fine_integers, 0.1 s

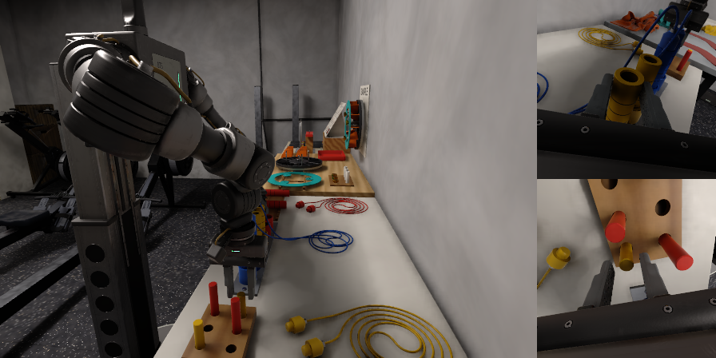R 376 -373 81, -1 0 -100, -100 9 1, 33. L 386 -25 125, 41 -89 -17, -91 -42 0, 35. Base. Camera 473 -924 474, -6 96 -26, 100 5 -2
37607,-37288,8095,21171,-23182,-86,3330,38632,-2480,12542,16731,-10750,14041,3475,0,0,0

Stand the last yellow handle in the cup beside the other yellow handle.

37628,-37268,7722,21197,-23195,-59,30,38631,-2476,12544,16723,-10758,14054,4220,-1,-1,-2
